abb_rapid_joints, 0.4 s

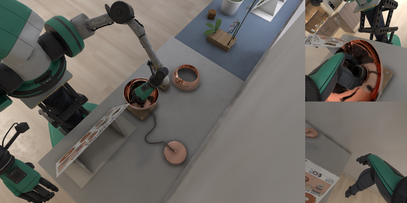R joints 118 66 -77 109 -97 89 -138, 500 -264 376, 1 1 -100, 100 0 1, 96, tips 15 -12 123, 21 106 124, 4 106 125, -13 107 122, -28 104 102. L joints -44 136 19 85 -15 70 59, 458 293 108, 0 0 -100, 41 91 0, 44, tips 17 -17 124, 24 -76 125, 6 -77 126, -10 -43 56, -22 -42 51. Torso joints 241. Base. Camera 790 -115 1100, -24 39 -89, 78 63 6
T_ROB_R: MoveAbsJ [117.8,66.1,-77.4,108.6,-97.2,89.2,-138.0], vmax, fine, tool0;
T_ROB_R: g_MoveTo 96.0;
T_ROB_R: Set_thumb [15.0,-12.0,123.1];
T_ROB_R: Set_index [21.1,105.6,124.2];
T_ROB_R: Set_middle [4.0,106.3,125.3];
T_ROB_R: Set_ring [-12.5,106.7,121.6];
T_ROB_R: Set_little [-28.1,104.4,102.2];
T_ROB_L: MoveAbsJ [-44.2,135.5,19.3,85.2,-14.9,70.1,59.4], vmax, fine, tool0;
T_ROB_L: g_MoveTo 43.9;
T_ROB_L: Set_thumb [16.5,-17.3,124.3];
T_ROB_L: Set_index [24.2,-75.7,125.5];
T_ROB_L: Set_middle [6.5,-76.8,125.7];
T_ROB_L: Set_ring [-10.0,-43.2,55.9];
T_ROB_L: Set_little [-21.9,-41.9,50.9];
Set_torso [241.1];
Set_base [0.0,0.0,0.0];

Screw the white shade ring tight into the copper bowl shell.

T_ROB_R: MoveAbsJ [117.8,66.1,-77.3,108.6,-97.1,89.3,-138.1], vmax, fine, tool0;
T_ROB_R: Set_thumb [14.9,-12.0,123.1];
T_ROB_L: MoveAbsJ [-55.6,143.8,33.3,75.8,-34.7,92.4,28.9], vmax, fine, tool0;
T_ROB_L: g_MoveTo 29.2;
T_ROB_L: Set_thumb [13.5,-39.1,119.3];
T_ROB_L: Set_index [23.3,-66.2,123.4];
T_ROB_L: Set_middle [6.5,-65.6,122.7];
T_ROB_L: Set_ring [-10.3,-42.6,56.1];
T_ROB_L: Set_little [-21.3,-41.0,51.4];
Set_base [0.0,0.1,0.0];
